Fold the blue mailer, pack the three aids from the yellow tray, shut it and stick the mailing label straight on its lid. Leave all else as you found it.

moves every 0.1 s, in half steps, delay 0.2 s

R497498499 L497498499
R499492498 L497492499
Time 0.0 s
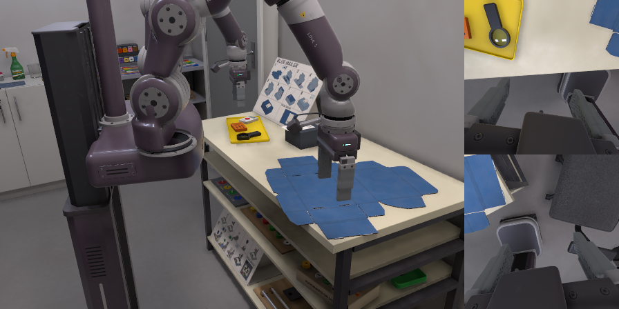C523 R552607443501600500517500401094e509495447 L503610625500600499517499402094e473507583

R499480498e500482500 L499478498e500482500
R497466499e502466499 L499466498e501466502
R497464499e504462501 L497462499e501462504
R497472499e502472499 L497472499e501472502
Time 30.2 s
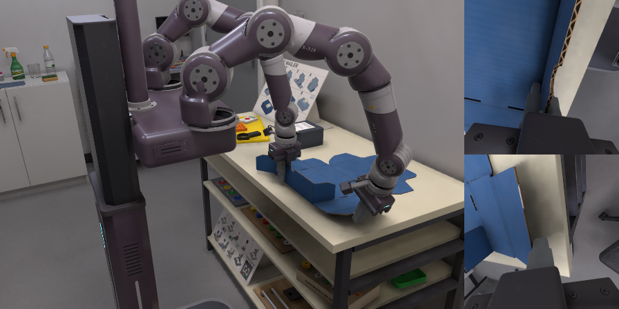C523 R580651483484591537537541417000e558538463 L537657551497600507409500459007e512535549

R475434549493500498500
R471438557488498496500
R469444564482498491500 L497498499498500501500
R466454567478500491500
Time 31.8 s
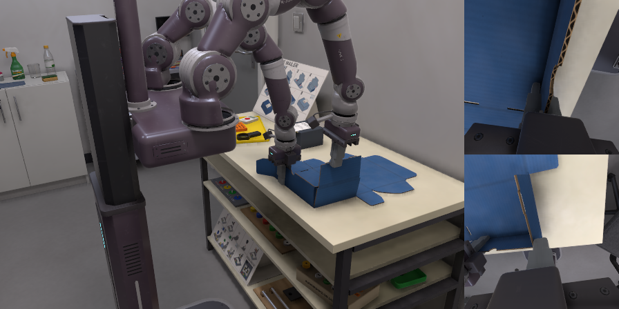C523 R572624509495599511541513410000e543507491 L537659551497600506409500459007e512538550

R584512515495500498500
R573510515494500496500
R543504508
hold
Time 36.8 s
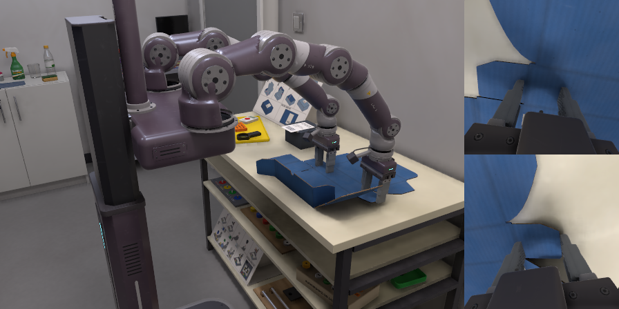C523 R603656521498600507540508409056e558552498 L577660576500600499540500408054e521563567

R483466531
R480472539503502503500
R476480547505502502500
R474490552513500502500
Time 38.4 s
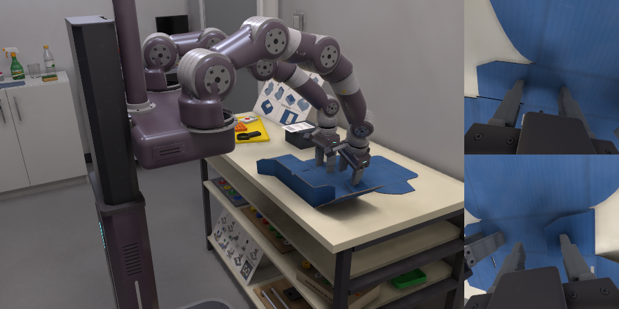C523 R591653547501592540540537416055e552546503 L577660576500600499540499408054e521564567

L496484501
L485474529497502499500
R499504498502500499500 L470470559492502496500
L458486580490500495500
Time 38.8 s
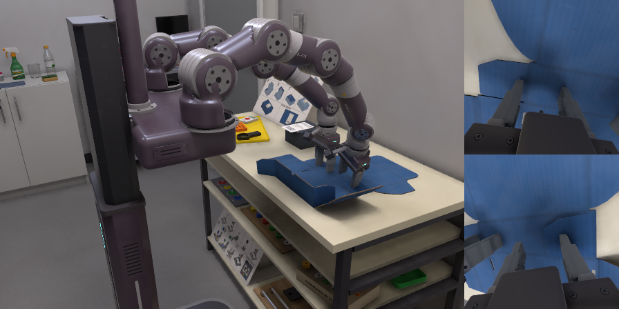C523 R591655547500592540540537416054e552548503 L577658577500600500540500408055e521562567

L461504582490500495500
L476522551493500498500
L491528516
L497520499
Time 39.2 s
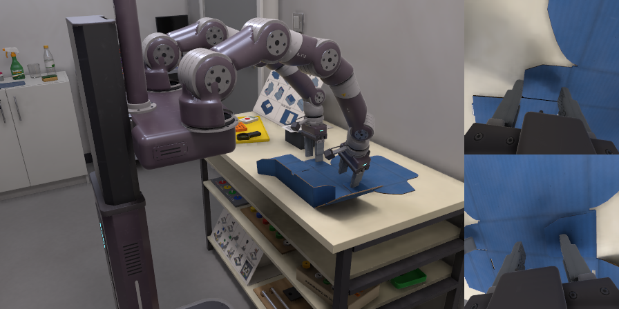C523 R591654547501591541540537416055e552548503 L570657593504600492540491409055e518555578

hold
hold
hold
hold
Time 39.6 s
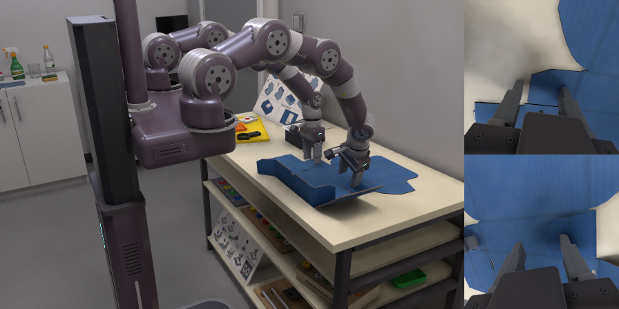C523 R591654547501591541540537416055e552548503 L570660594503600492540492409055e517559580

R499500498498500501500
R505478485487500500500
R511458471474500499500
R521466450458498500500
R528498435446498502500
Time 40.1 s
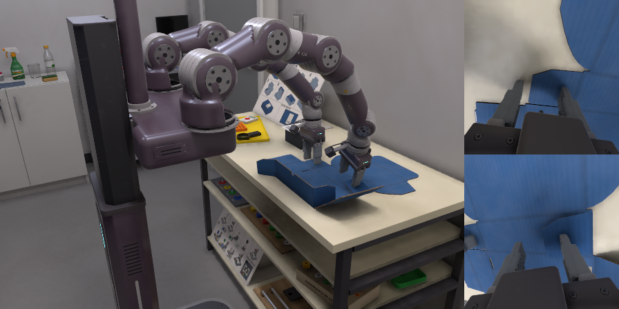C523 R592652545501594535540532414055e552546503 L570660594503600492540492409055e517558580

R527534439453500500500
R520558459468502499500
R506558481485500499500
R502544493
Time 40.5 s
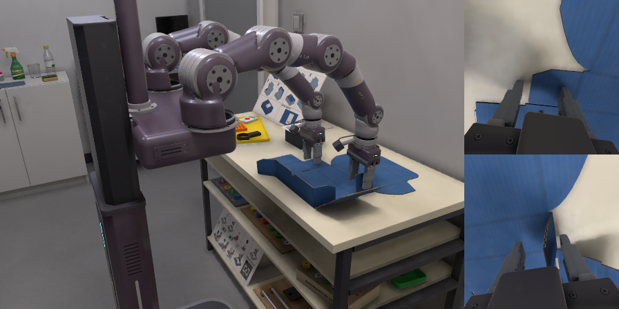C523 R597654534500600505540504408055e554546506 L570660594503600492540492409055e517558580

R499522498 L501502491
L505502485
L509502484
L510502486
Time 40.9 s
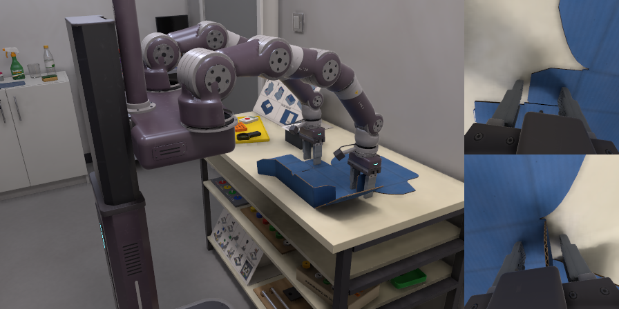C523 R597660533500600501540501408055e554555507 L569660593503600493540492409055e517559580

L505502490
hold
hold
L505498496
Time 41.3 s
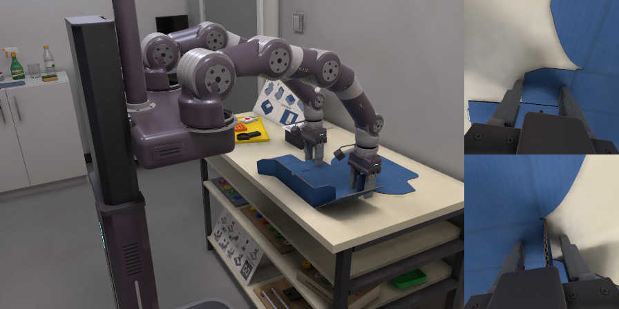C523 R597660533499600502540502409055e554556507 L570660591503600493540492409055e518559578

L507492495
L507484495
L506474494
L509468488
L509462484
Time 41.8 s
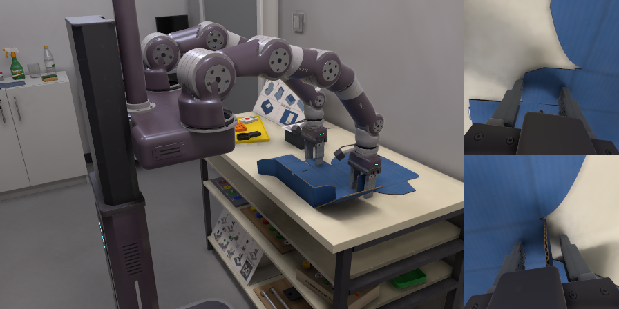C523 R597660533499600502540502408055e554555506 L571659591503600493540492409056e518558578

L513460476
L517462469
L520470461497502497500
L524478453496502495500
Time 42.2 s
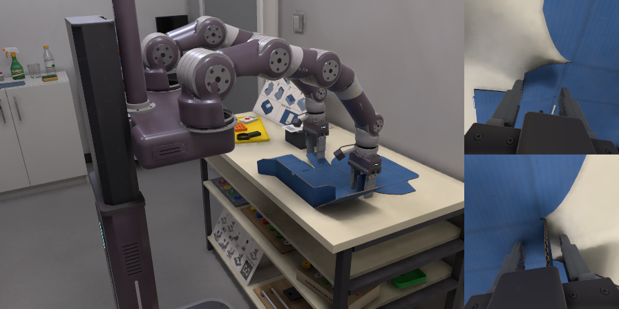C523 R597660533500600502540502408055e554556506 L572651589503600493540492409056e519551577

L526488446492500490500
L527498444488500483500
L528512441484500480500
L526524442482500479500
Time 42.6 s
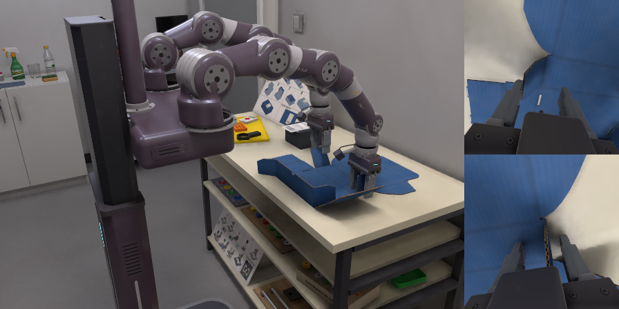C523 R597660533500600502540501408055e554556507 L575644582505600493540491409056e519545573

L524538449482502479500
L520548459482502479500
L516554467482502479500
L515532476486500479500
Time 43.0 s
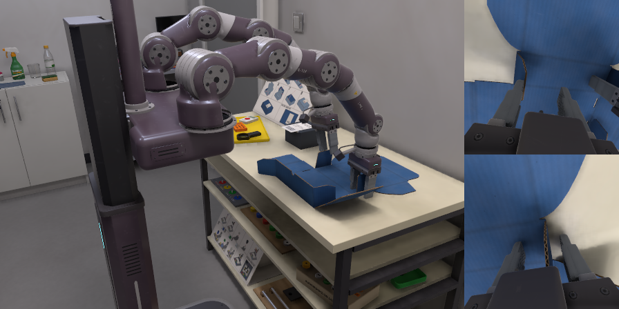C523 R597660532500600502540502408055e554556507 L580642570518597485538479410055e519542569

L507530483488500485500
L505528490490500491500
L502522495
R497512499 L500514500
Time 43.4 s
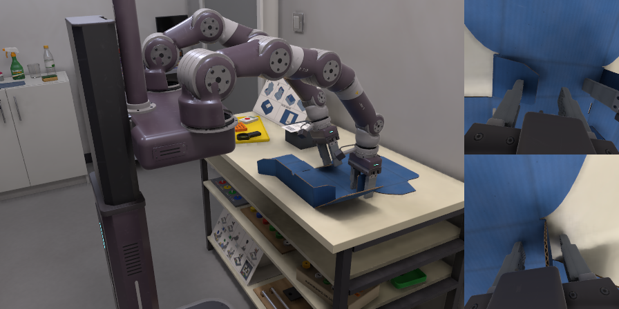C523 R597660533499600502540502408055e554556506 L582651565529592475534466412055e517550569

R497488499 L498492507503500503500
R497458499 L493470515508502510500
R499416498 L481444526514508516500
R493392498497498499500 L463426532518514521500
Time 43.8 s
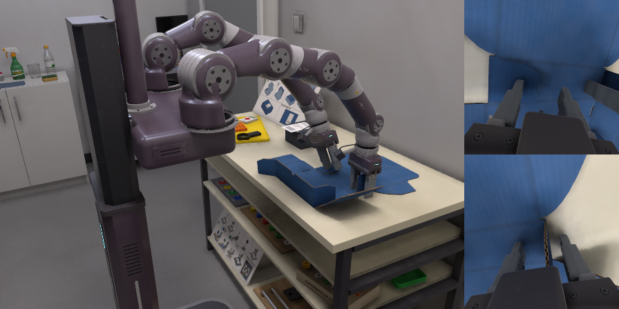C523 R597659532499600501540502408055e554555507 L582654565529592474534464413055e517552570

R480392497497486499500 L441420538519520525500
R465412496497472499500 L423428535518522528500
R449448493496456499500 L405452514513514525500
R435480491496442499500 L390478490509502520500
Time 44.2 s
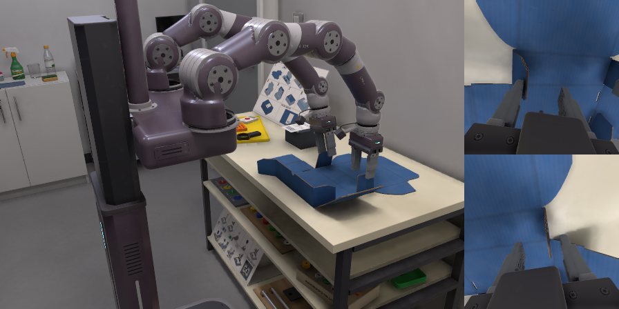C523 R596641532501600500544500410055e552535507 L576641571515597482530479407055e517538570

R427498492496436499500 L383496474507494519500
R427500492496436499500 L383500469504492518500
R427500492496436499500 L382500467503492516500
R429500491496436499500 L384500467503492516500
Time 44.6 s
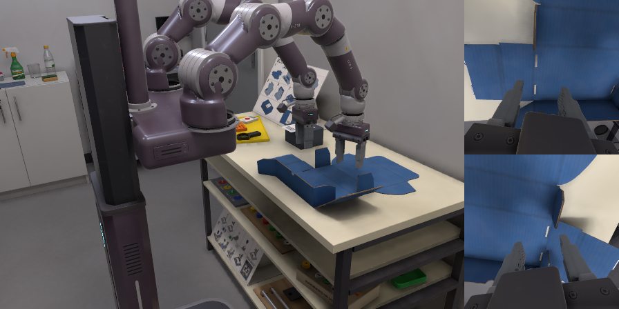C523 R584634531502600498574497433055e546523508 L555635571500599489528490405055e512524568

R429500491496436499500 L384502467503492516500
R429500491496436499500 L387502468502492516500
R427500492496436499500e470478517 L401500471503492514500
R429502491496438499500 L422500479501494510500
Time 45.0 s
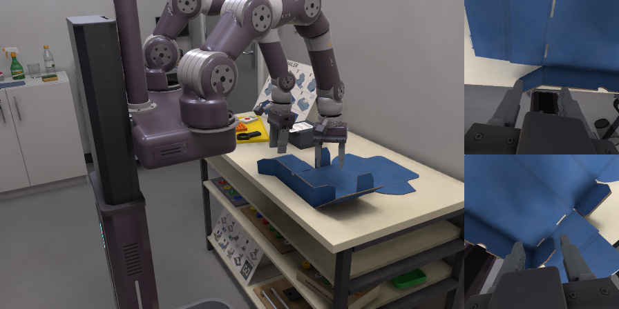C523 R569635530505600496597494475055e539517510 L531636565490599492535496406055e506517564

R429510491496438499500 L456500488500496506500
R436524493497442499500
R459546498497460499500 L497498499501500502500
R482568498498482501500
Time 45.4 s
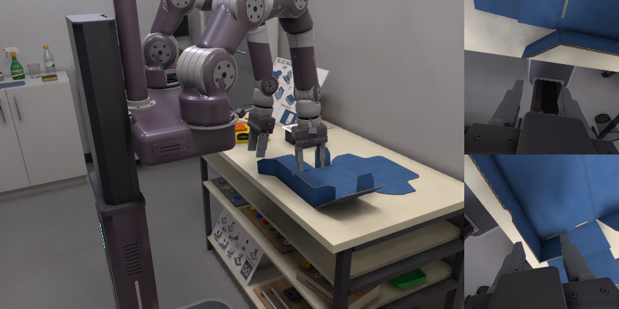C523 R554636528508600496598493521055e532513514 L515636561483598492539500408055e503514562

R495574498500494500500
R502566499
R502556499
R500550500
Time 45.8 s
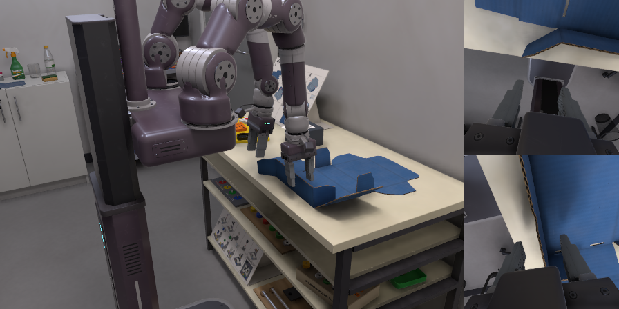C523 R549648528509600496591493540055e530524516 L515636561483598493539500408055e504514562

R497530499
R500510500
R500498500
hold
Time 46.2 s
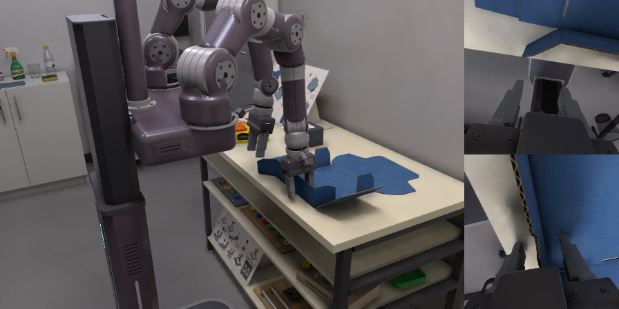C523 R549659528509600496592493540055e531535517 L515636561483598493539500408055e504514562

R499498498500500500460 L497502499500500500460
R501498502500502500460 L498520501500500500460
R503498503500502500460 L496538501500500500466
R501500502500502500478 L496546501
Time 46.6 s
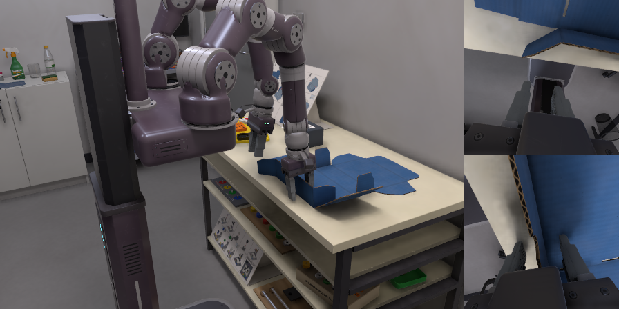C523 R549659528509599496592493539037e531535517 L515637561483598493539500408019e504514562

R500500500 L498546501500502500500
L501546504
L506546504
L513544506
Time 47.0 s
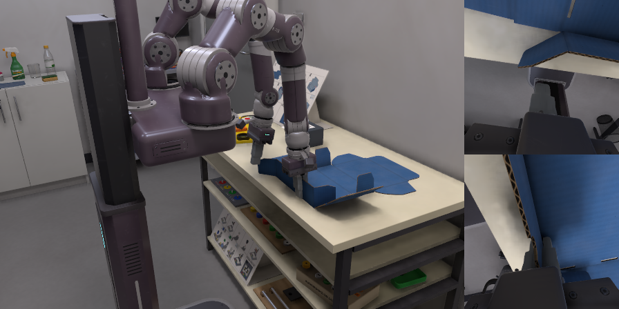C523 R550659529509599496592493538007e532535517 L515647561482598493539500408000e507522563

L521538512
L528522526
L531506540
L537498551
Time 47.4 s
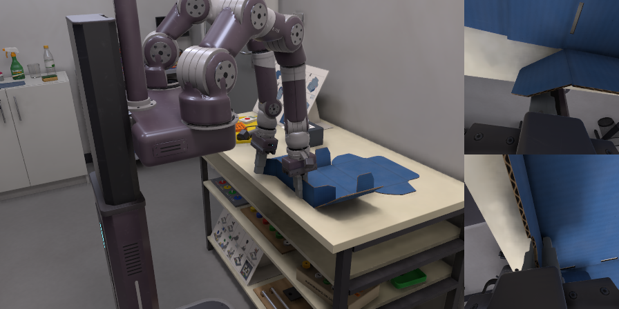C523 R550659529509599496592493538007e532535517 L518656563482598493538500408000e510531564

L542498553501500497500
L545500544502500495500
L549498530505500490500
L556498510508500487500
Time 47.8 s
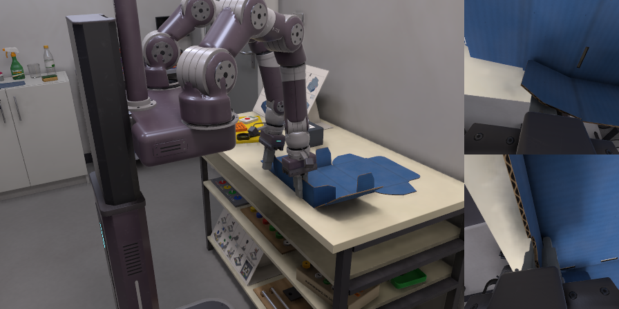C523 R550659529509599496592493538007e532535517 L526656574483598492538500408000e512534571

L562498491507500483500
L559498475504500482500
L549498464500500481500
L535498456494500483500
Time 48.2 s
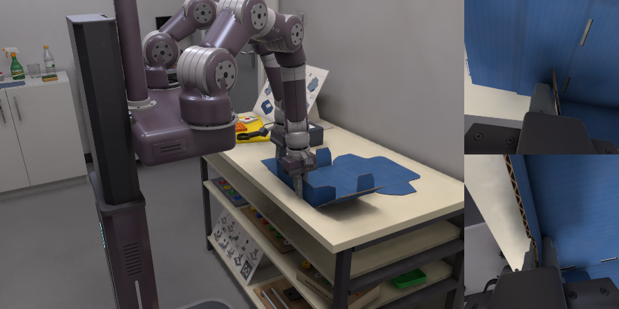C523 R550659529509599496592493538007e532535517 L539656575493600496538499408000e513536571

L522498454486500486500
L509498452483500489500
L498498452484500491500
L486498454485500495500
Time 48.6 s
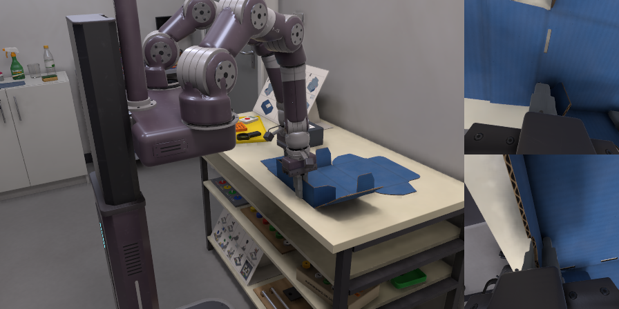C523 R550659529509599496592493538007e532535517 L545656566504599491538490408000e514536566

L480498460488500496500
L485498476
L491498493
L502494516505500502500
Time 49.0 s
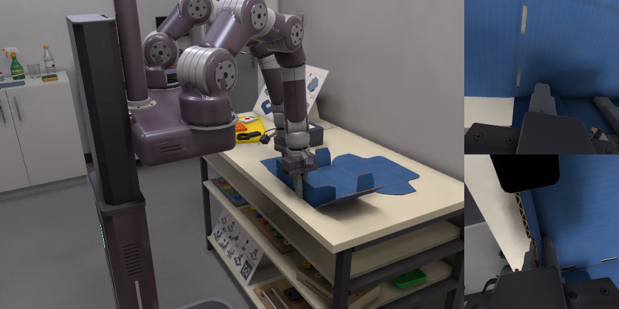C523 R550659529509599496592493538007e531535517 L543656557508598482537480409000e510536564

L510488539510498503500
L505482562510500503500
L494474580505500502500
L474470588496500499500
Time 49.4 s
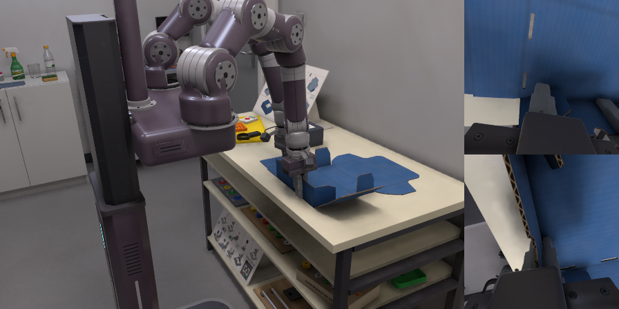C523 R550659529509599496592493538007e531535517 L544654562507599486538484409000e511535565

L457472587485500495500
L448484588481500494500
L449492590480500492500
L452498591480500492500
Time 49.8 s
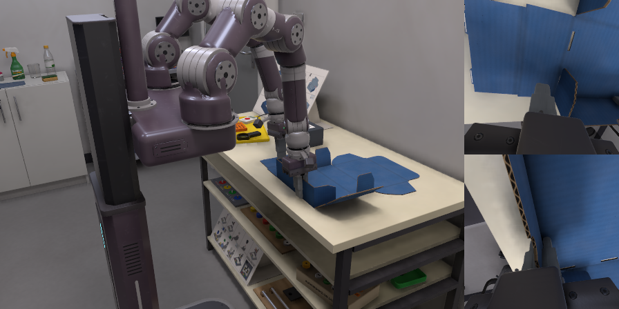C523 R550659529509599496592493538007e531535517 L538649580509598480537478410000e506531578

L453502591483500493500
L461502577485500495500
L469502557488500496500
L483500531
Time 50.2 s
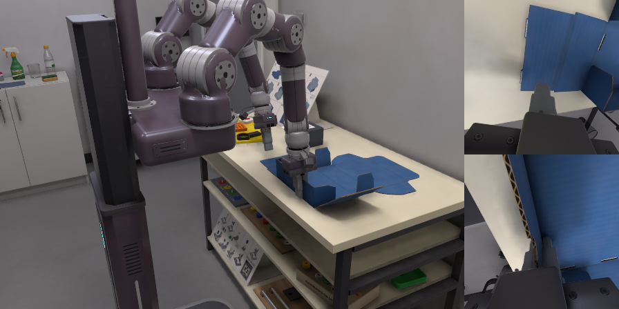C523 R550659529509599496592493538007e531535517 L529649600514593466536463414000e495534595

hold
L499498498
hold
hold
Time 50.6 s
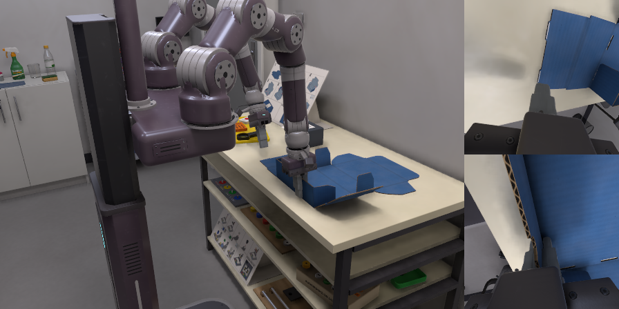C523 R550659529509599496592493538007e531535517 L526649606516591462535459416000e491538602

hold
hold
R499500496 L501496496
hold
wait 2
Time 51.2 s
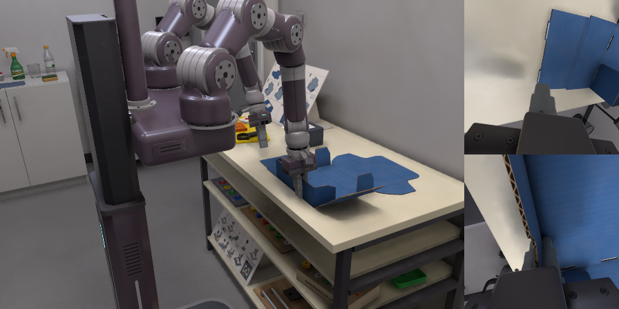C523 R550659529510599496592493539007e531535517 L526649606516591463535459416000e491537601

R497480499 L504512499
R497462499 L506526500
R500456500 L504534499
R499462498 L501532497
R499476498 L499524498
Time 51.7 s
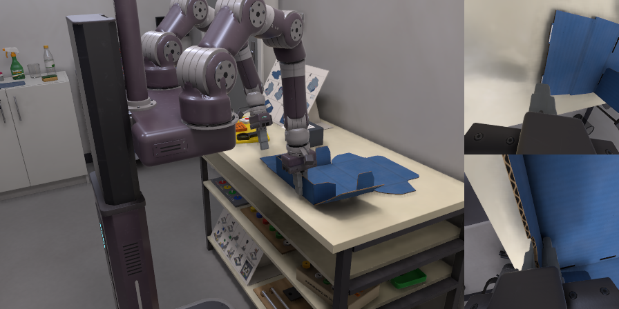C523 R550655529510599496592493538007e531531517 L527652606515591462535459416000e492540602

R499490496 L499514496
L503504490
R499502496 L506498481
R499516498 L506484481
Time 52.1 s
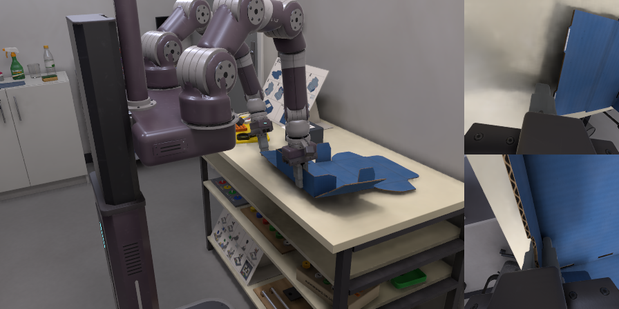C523 R550650529509599496592493538007e531526517 L527657606515591462535459416000e493545602

R499532498 L505470485
R498540501 L506456481
R498538501 L508446474
R498522501 L511438464
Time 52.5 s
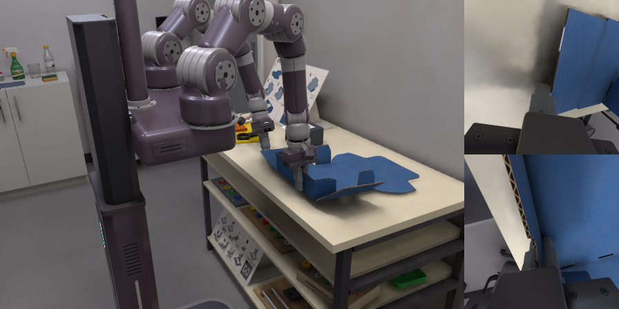C523 R550653528509599495592493538007e531529517 L529655603516592463535460415000e494542600

L514436457500500500500
R499500498 L520436448505500502500
Re502502499 L524438441512500504500e508440440
L527444433518500509500
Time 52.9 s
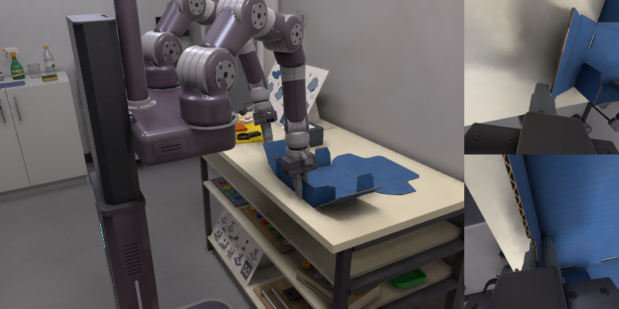C523 R550659529509599496592493538007e531535517 L531643597516592463535460415000e494531595

L530454430522502509500
L534464427522502509500
L533474425522500509500
L532484427520500508500
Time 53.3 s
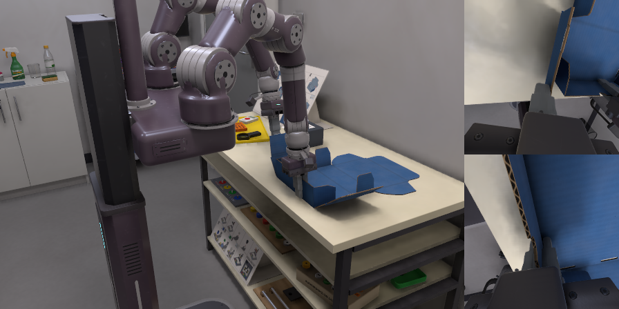C523 R550659529509599496592493538007e531535517 L536632584511596475537473411000e497518581

L528492435517500507500
L518498455
L507498483503498501500
L494486525497500499500
